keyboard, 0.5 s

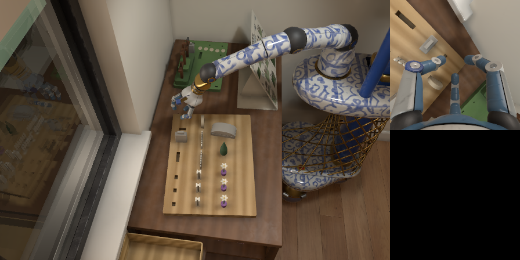R -99 1149 981, -47 88 2, -22 -14 96, 42, tips 0 -29 147, 25 15 147, -25 14 147. Base. Camera 1299, -3 79 61, 100 4 0

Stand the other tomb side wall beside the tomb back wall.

> a3 f15 s52 k7 e13 j1
